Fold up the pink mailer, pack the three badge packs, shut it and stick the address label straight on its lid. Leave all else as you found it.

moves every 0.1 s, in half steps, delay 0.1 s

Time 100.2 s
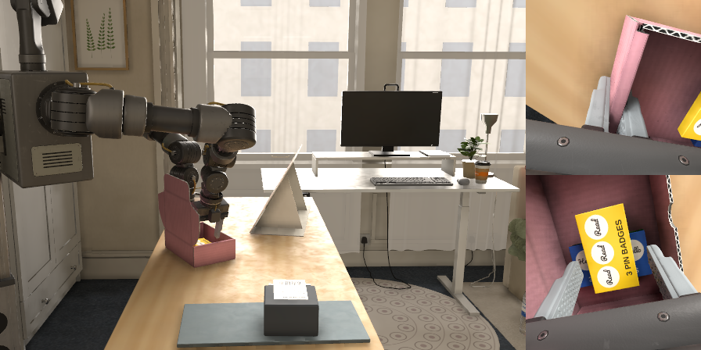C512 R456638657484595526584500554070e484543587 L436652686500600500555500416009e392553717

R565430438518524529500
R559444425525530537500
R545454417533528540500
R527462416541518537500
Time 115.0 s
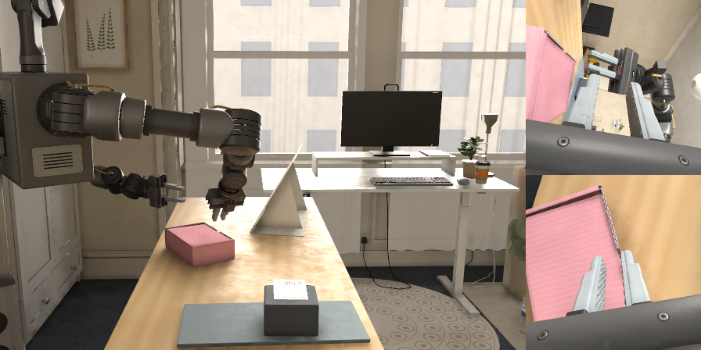C512 R464625668473579555589500545011e487545573 L433615695589503455501400496030e310596735

R493478492 L499498502497492501500
hold
hold
R500500500 L501500498
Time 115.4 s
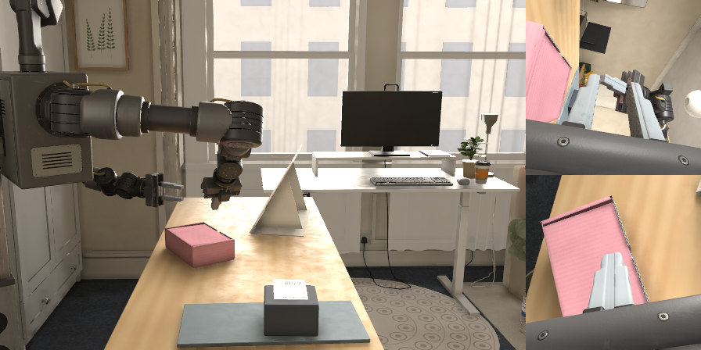C512 R462617664474577558591500541000e488541566 L432614695593504463503400499030e307598733

hold
hold
R501500498 L499498497
hold
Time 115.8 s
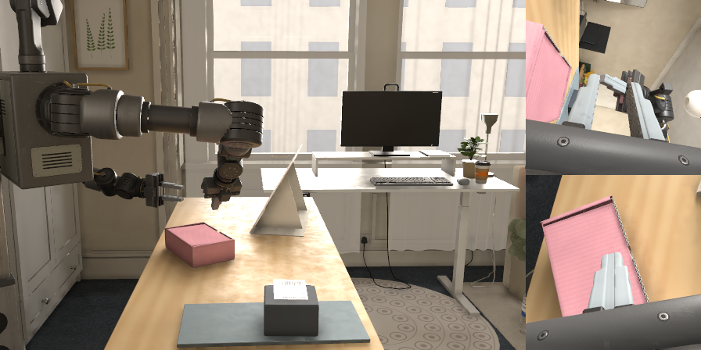C512 R462617664473577558591500542000e488541566 L432613695593503463503400499030e307598733

L501500498
hold
hold
hold
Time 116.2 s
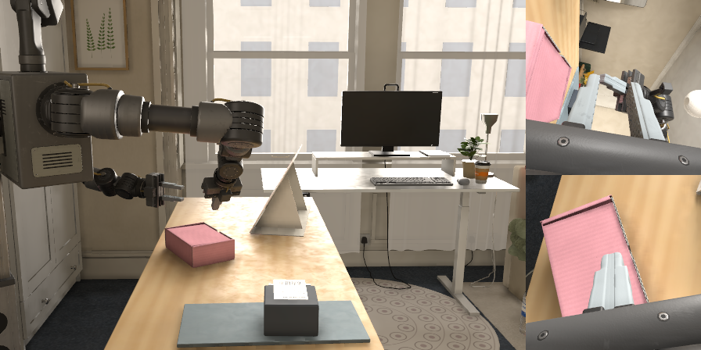C512 R462617664473577558591500542000e488541566 L433613694593503463503400499030e307598733

B500500497
B500500489
B500500476
R502500497 B500500462
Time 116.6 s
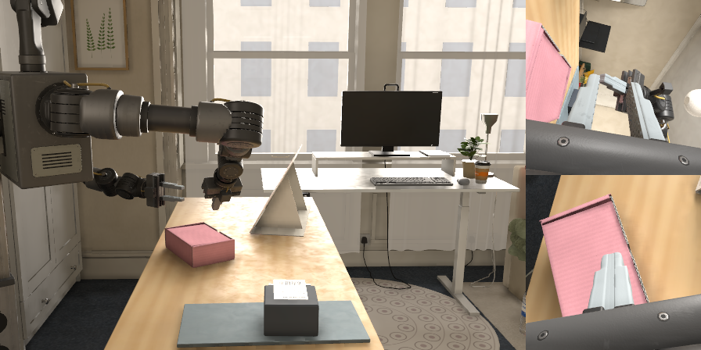C512 R463617663474577558591500541000e488541564 L434614693592503462503400499030e309598733

R503500495 L503498495 B500500451
B500500441
L502500497500502500500 B500500435
R499500497 B500500428
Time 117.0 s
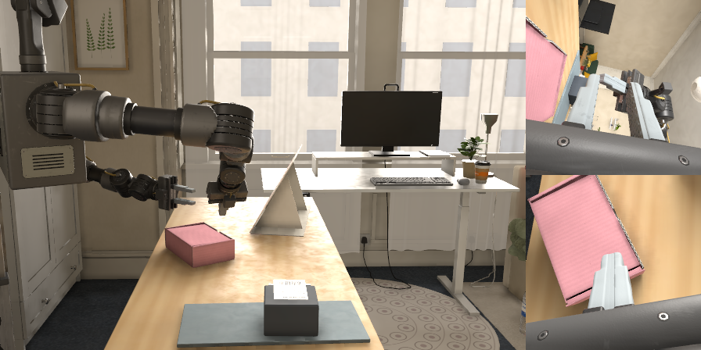C512 R471617645482577561596500528000e481541544 L446613679586503450503400499030e327598736

B500500424
B500500422
L499500497 B500500422
B500500426
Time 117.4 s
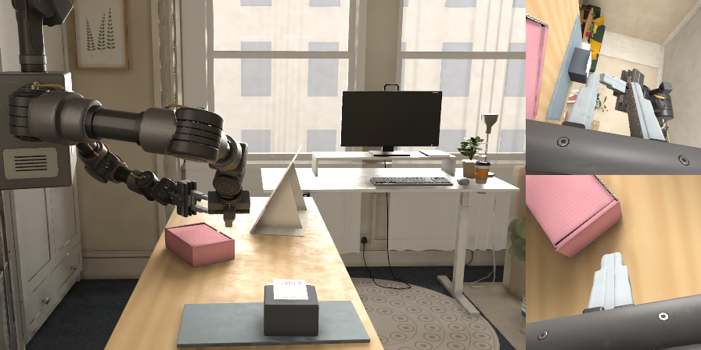C512 R477617615496577564600500506000e465541514 L460613654572503431503400498030e358598736

B500500430
R499498502 B500500438
B500500447
B500500457
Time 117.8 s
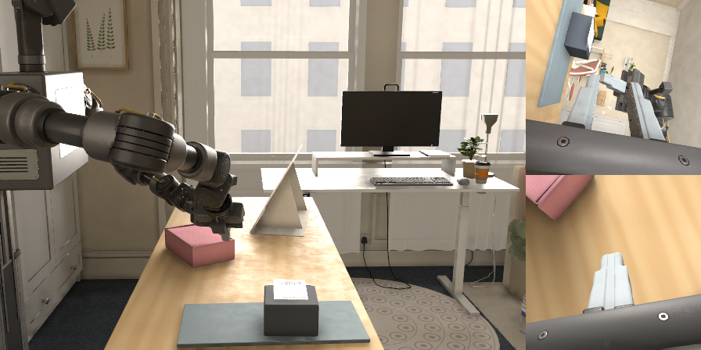C512 R477617586510577563599500485000e444541490 L469614628556503418502400497030e386598730

R500500504 L498500503 B500500468
B500500481
L500500504
L500498504500498500500
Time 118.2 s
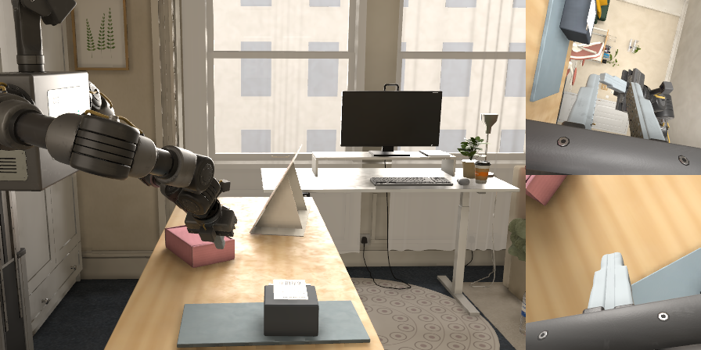C512 R475617573516577562597500475000e433541481 L470614615548503412502400497030e398598725

hold
L500500500
R500500500
hold
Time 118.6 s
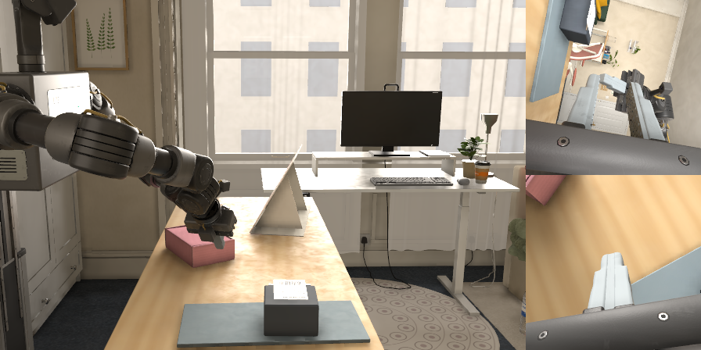C512 R475617573516577562597500475000e433541481 L471613616549503413502400497030e398598725

hold
R479492472497500501500 L526498459500488500500
R459486442495498501500 L551496416498478499500
R452482424493498500500 L561494390499472497500
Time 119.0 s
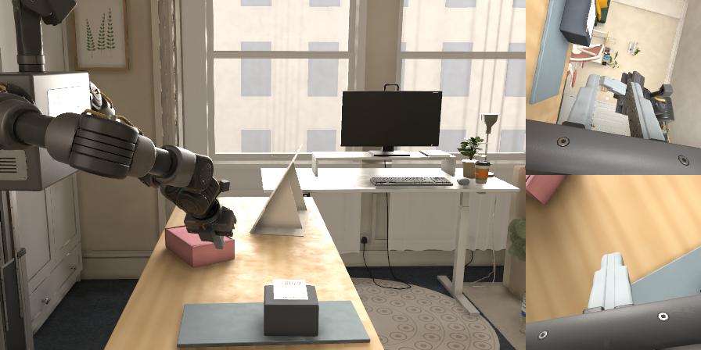C512 R473617572516578561597500475000e432540479 L472614614551503414502400497030e399600722

R452484424495498501500 L561498390499472497500
R450484427494500503500 L563502395498472499500
R450484430492500502500 L562508400498470499500
R452484431492498502500 L561516401500470500500
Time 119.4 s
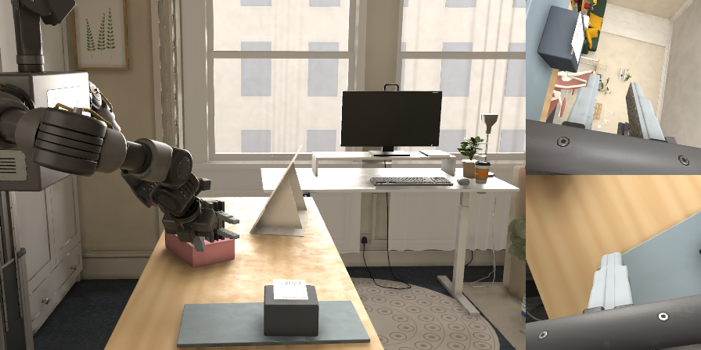C512 R463613556515580558597500476000e421536467 L485613591566501425501400499030e405612696

R450484430492498502500e445474452 L558526399500472500500
R451484425492498502500 L556540407500476500500
R456484433494498503500 L548556424500480500500
R472492461 L540574451500488500500
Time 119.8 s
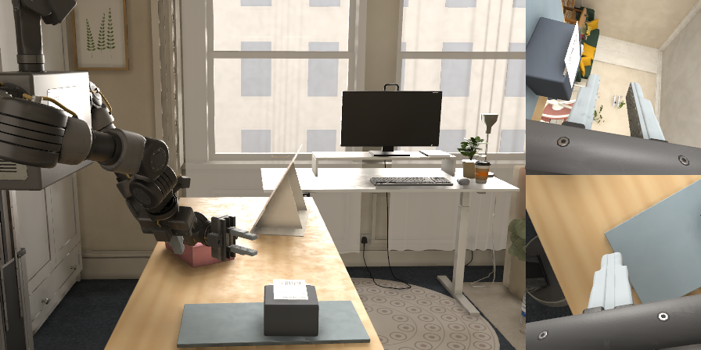C512 R453610542514584553597499477000e409531457 L497618571579500439500400500030e407616666

R490496490 L528578475500494500500
R501500503497500501500 L516556493
L505524499
hold
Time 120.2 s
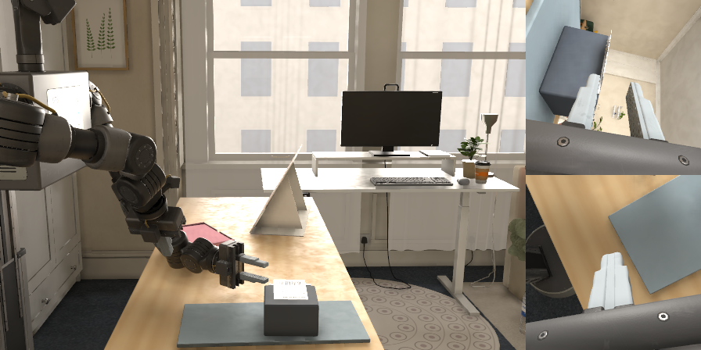C512 R449609537512585552597500477000e404530454 L503632563582500443500400500030e408614649

R498498499
hold
hold
hold
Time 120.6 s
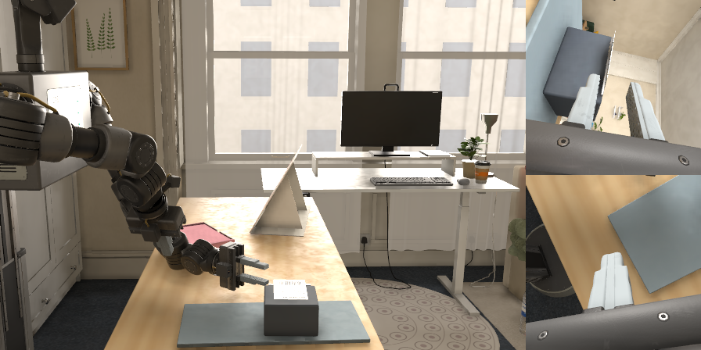C512 R449609537512585551597500477000e404530454 L503632563582500443500400500030e408614649

R503500502 L502502504
hold
L502500501
hold
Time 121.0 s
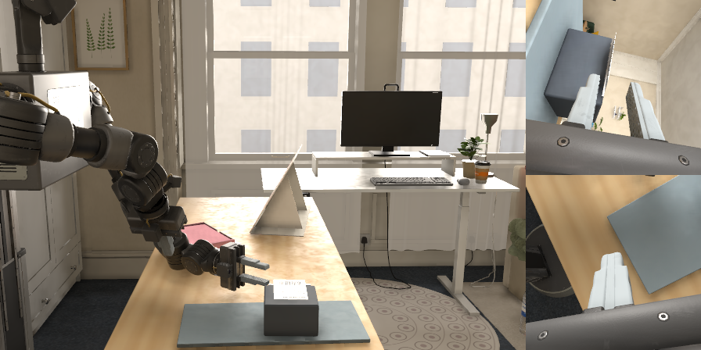C512 R449609537512585551597500477000e405530454 L504633564582500443500400500030e408614649

hold
hold
L516504488
L530508476
L538506471
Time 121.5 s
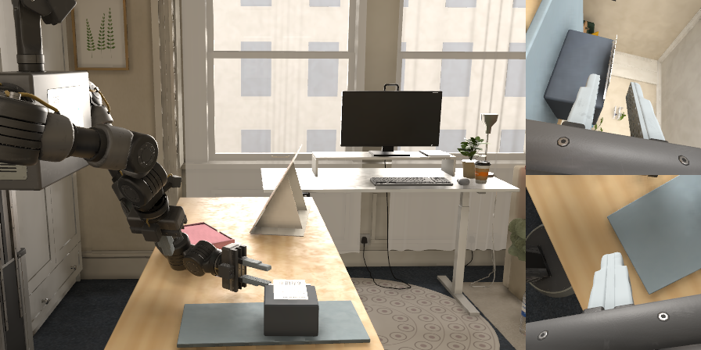C512 R449609537512585551597500477000e405530454 L506633562582500443500400500030e409613648

L533504475
L520500486
hold
hold
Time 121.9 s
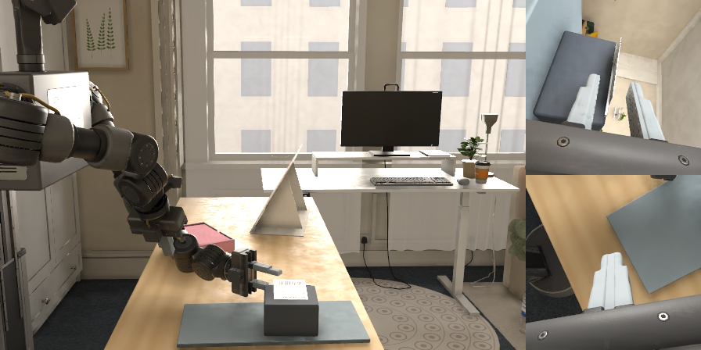C512 R449609537512585551597500477000e405530454 L511634557582500443500400500030e413607638

L499498502500500500470
hold
hold
hold
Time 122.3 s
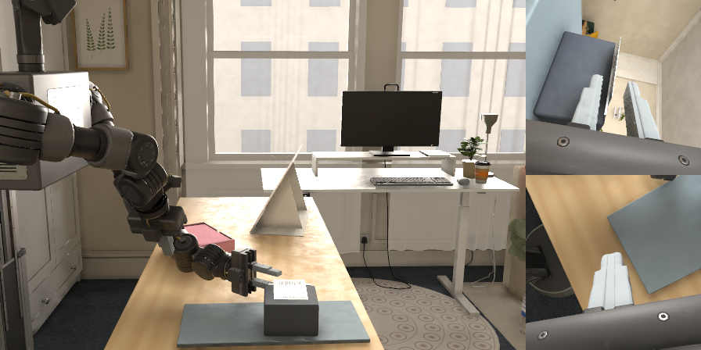C512 R449609537512585551597500477000e405530454 L511634558582500443500400500018e413607638

R499500502
hold
hold
hold
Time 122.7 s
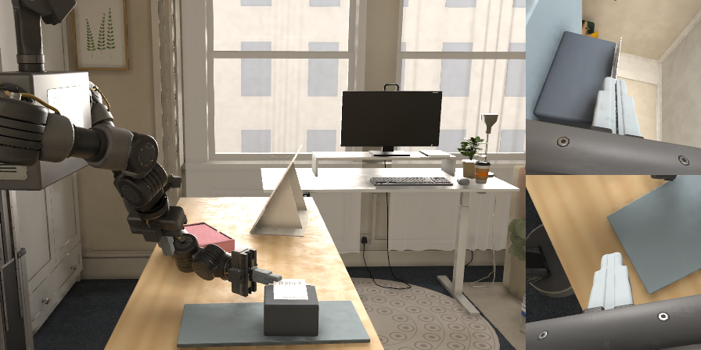C512 R449609537512585551597500477000e405530454 L511634558582500443500400500000e413607638

hold
hold
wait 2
L501470503
L501436503
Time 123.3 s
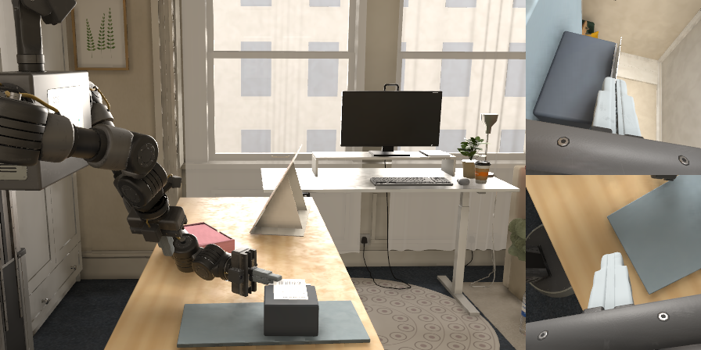C512 R449609537512585551597500477000e405530454 L511634558582500443500400500000e413607638

L496410511500502500500
L486406524500506500500
L473432556502514501500
L458470584501522503500
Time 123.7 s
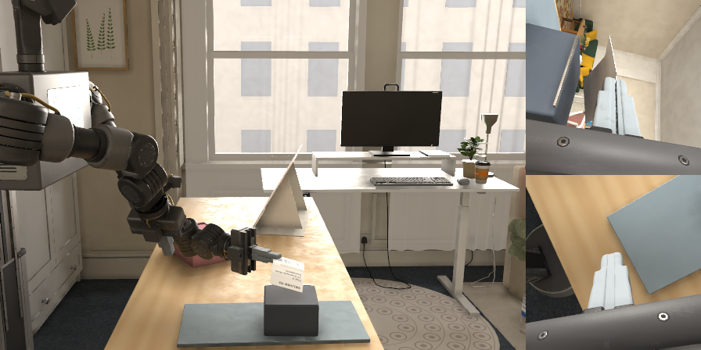C512 R449609537512585551597500477000e405530454 L510618560582500442500400500000e415609649

R499500502 L451494601501526503500
R499500509 L450498603501528503500e492494650
R500502544504500500500 L450500603501528503500e491480645
R502504582508500498500 L450502603501528503500e487472635
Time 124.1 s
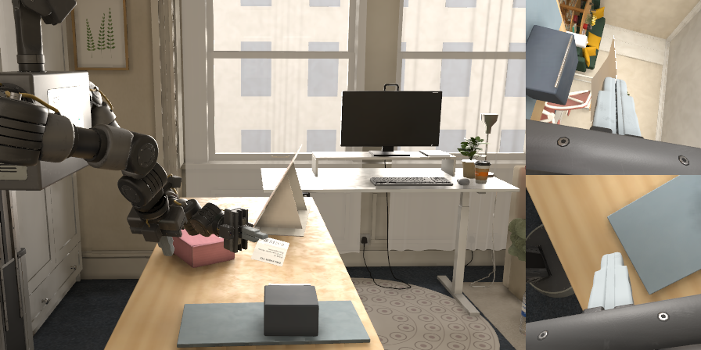C512 R449609537512585551597500477000e405530455 L502614576573503431502400498000e414611679

R501508602508500498500 L450504603501528503500e480464627
R503508608508500498500 L451504606501528503500
R503506608510500499500e565518556 L450502607501528503500
R501506607511500497500e564518562 L448502606501528503500
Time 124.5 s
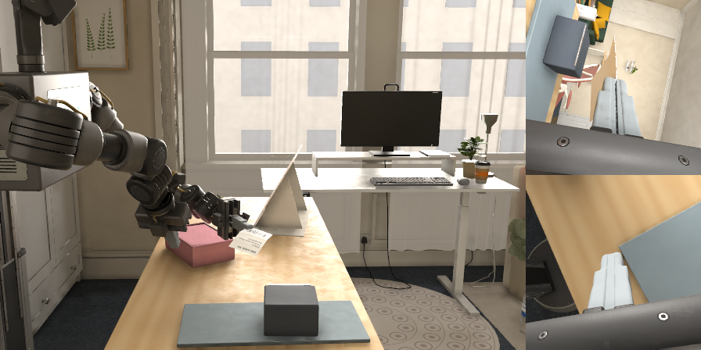C512 R450610556513582556597500477000e417533463 L491614600556505418504400496000e410604705

R500506604511500497500 L447502604502530504500
R502506605511500497500 L448500606502530504500
R503506603508500498500 L451500606500528504500
R502506605508500498500 L450502607500528504500
